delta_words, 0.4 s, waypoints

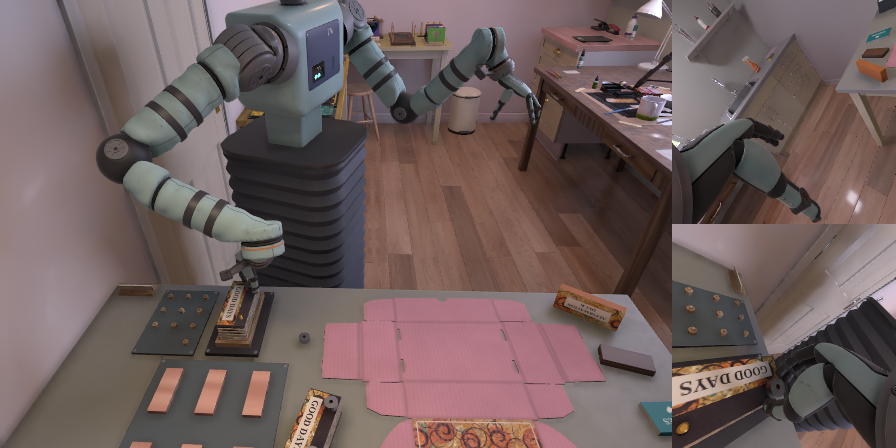R -204 619 681, 0 100 0, -49 0 87, 32, tips 12 17 104, 20 61 105, 6 62 105. L 456 403 1061, 0 100 0, -92 0 40, 81, tips 13 10 103, 18 -89 104, 3 -90 105. Base. Camera 1519, -1 57 82, 100 3 0

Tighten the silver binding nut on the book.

R left 1 up 2 ccw 42 open 1t501500501i500500500m500500500 L right 0 B500500500
